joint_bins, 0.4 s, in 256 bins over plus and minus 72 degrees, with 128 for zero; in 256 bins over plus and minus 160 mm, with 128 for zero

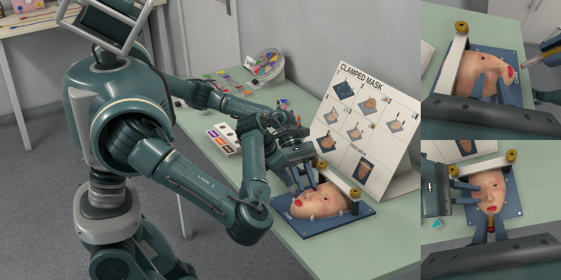R joints 49 30 -65 120 -143 96 60, 434 -73 128, 42 8 -90, 21 -98 1, 15. L joints 50 25 -68 80 -93 50 -48, 506 -22 62, 9 -72 -68, -99 -11 -2, 26. Torso joints 435. Base. Camera 64 -1430 1024, 11 87 -47, 98 -18 -11

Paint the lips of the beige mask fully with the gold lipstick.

128 127 128 132 128 132 131 0 128 128 128 128 128 128 128 61 128 128 128 128
